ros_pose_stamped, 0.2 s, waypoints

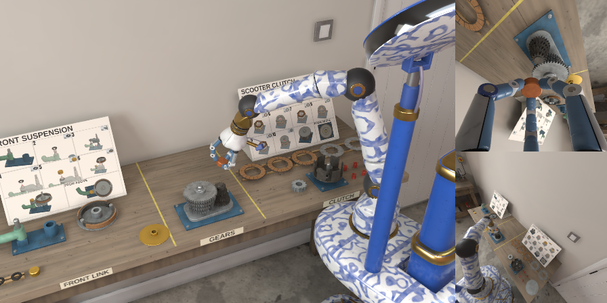R 487 299 204, 35 18 -92, -25 96 9, 28, tips 0 -21 146, 19 12 146, -20 11 146. Base. Camera -620 1100 1162, 67 -49 -56, -60 -80 -2
pose: {position: {x: 0.4868, y: 0.2989, z: 0.2041}, orientation: {x: -0.117, y: 0.973, z: 0.069, w: 0.189}}
gripper: {position: 0.0280}
thumb: {thumb_x: 0.0000, thumb_y: -0.0209, thumb_z: 0.1459}
index: {index_x: 0.0190, index_y: 0.0115, index_z: 0.1460}
middle: {middle_x: -0.0199, middle_y: 0.0115, middle_z: 0.1460}
base: {forward: 0.0000, left: 0.0000, turn_left: 0.000}

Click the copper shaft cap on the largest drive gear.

pose: {position: {x: 0.4975, y: 0.3437, z: 0.1910}, orientation: {x: -0.118, y: 0.982, z: 0.063, w: 0.136}}
gripper: {position: 0.0133}
thumb: {thumb_x: 0.0000, thumb_y: 0.0084, thumb_z: 0.1284}
index: {index_x: -0.0178, index_y: -0.0087, index_z: 0.1171}
middle: {middle_x: 0.0154, middle_y: -0.0103, middle_z: 0.1190}
base: {forward: 0.0000, left: 0.0001, turn_left: 0.000}
